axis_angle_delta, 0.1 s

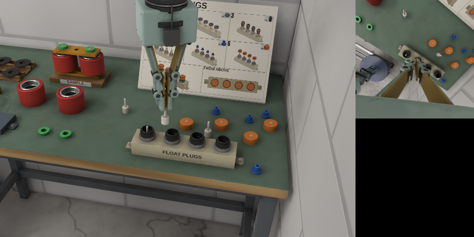R 700 -407 157, 0 2 -100, 42 -91 -1, 4. Base. Camera -65 -571 661, 80 14 -58, 18 -98 2

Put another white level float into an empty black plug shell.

position: -0.1 -1.6 -1.4; rotation: -0.99 -0.12 0.02 1.0; gripper: 0.0
base: 0.0 0.0 0.0
